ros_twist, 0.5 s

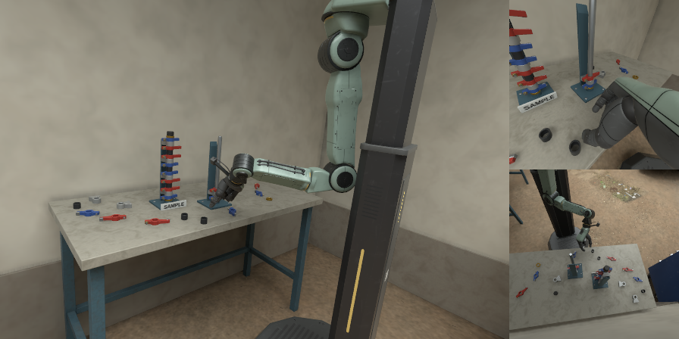R 459 115 824, 49 17 -86, 35 -94 1, 27, tips 20 24 149, 20 88 150, 8 53 89, -13 48 80. Base. Camera -264 945 1205, 54 -81 -21, -82 -57 9

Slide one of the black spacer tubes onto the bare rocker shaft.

twist: {linear: {x: -0.021, y: 0.066, z: -0.046}, angular: {x: -0.01, y: 0.04, z: 0.28}}
gripper: {position: 0.018}
thumb: {thumb_x: 0.000, thumb_y: 0.022, thumb_z: -0.002}
index: {index_x: 0.001, index_y: -0.022, index_z: -0.002}
middle: {middle_x: 0.002, middle_y: -0.001, middle_z: -0.001}
ring: {ring_x: 0.000, ring_y: 0.000, ring_z: -0.003}
cmd_vel: {linear: {x: 0.000, y: 0.000}, angular: {z: 0.000}}
